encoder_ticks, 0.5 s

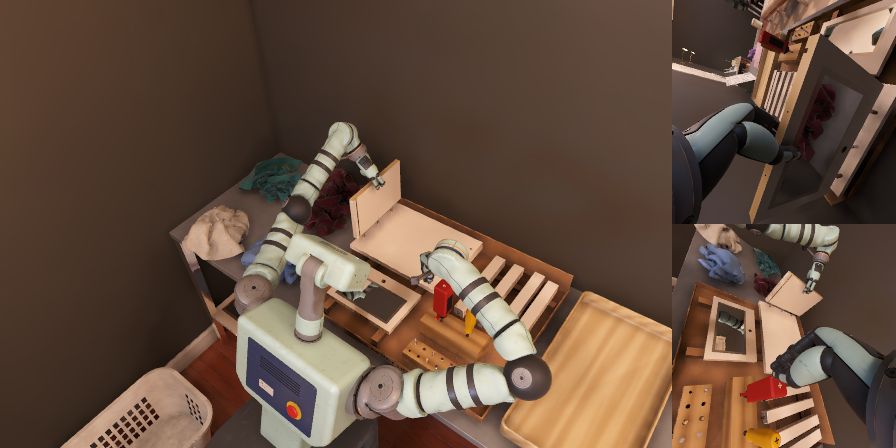R joints 133 88 -71 124 140 -81 46, 429 -130 308, 0 0 -100, 64 77 0, 0, tips 11 36 103, 19 41 105, 3 43 105. L joints 108 47 -30 28 138 -129 -50, 706 257 254, 34 -5 -94, 22 97 3, 10, tips 15 -27 106, 18 -52 106, 2 -48 104. Torso joints 110. Base. Camera -333 -604 1373, 50 52 -69, 65 -75 -9
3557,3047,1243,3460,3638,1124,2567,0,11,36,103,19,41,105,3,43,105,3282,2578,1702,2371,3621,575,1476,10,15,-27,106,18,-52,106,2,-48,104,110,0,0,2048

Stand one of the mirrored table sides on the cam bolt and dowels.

3557,3048,1244,3461,3638,1125,2567,0,12,38,102,19,40,105,3,43,104,3271,2587,1704,2397,3628,575,1489,0,12,-47,99,18,-48,105,4,-34,95,110,0,0,2048
